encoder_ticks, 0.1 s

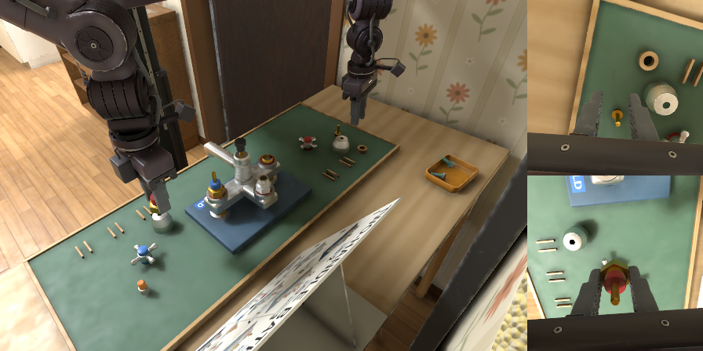R joints 100 36 -126 97 -59 4 -126, 480 -195 159, 0 0 -100, 99 11 0, 29. L joints 85 61 -121 90 -51 -6 -45, 461 381 83, 8 2 -100, 28 -96 0, 28. Torso joints 837. Base. Camera 934 -297 580, -60 45 -66, 62 78 -4
3182,2458,616,3152,1374,2095,609,29,3016,2747,672,3074,1467,1981,1531,28,837,0,0,2048

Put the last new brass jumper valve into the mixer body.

3182,2458,616,3152,1373,2096,609,1,3005,2759,673,3112,1446,1979,1552,28,837,0,0,2048
